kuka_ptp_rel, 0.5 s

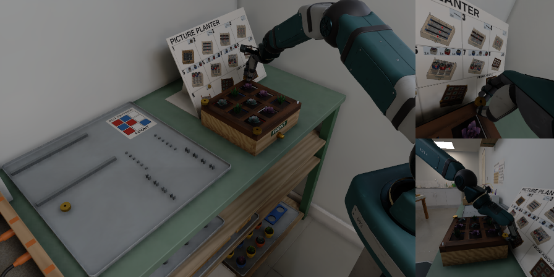R joints 92 70 55 14 28, 64 -780 105, 28 -13 -95, -41 -91 1, 17, tips 11 31 123, 24 64 124, 6 63 125. Torso joints 701. Base. Camera 502 236 730, -20 -74 -65, -96 27 -1

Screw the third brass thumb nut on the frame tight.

PTP_REL {A1 -0.01, A2 -0.33, A3 0.63, A4 -0.34, A5 0.24}
GRIP(0.9)
SET_thumb({thumb_x 2.7, thumb_y 0.5, thumb_z -0.4})
SET_index({index_x -0.7, index_y -1.1, index_z -0.6})
SET_middle({middle_x -0.4, middle_y 1.4, middle_z 1.4})
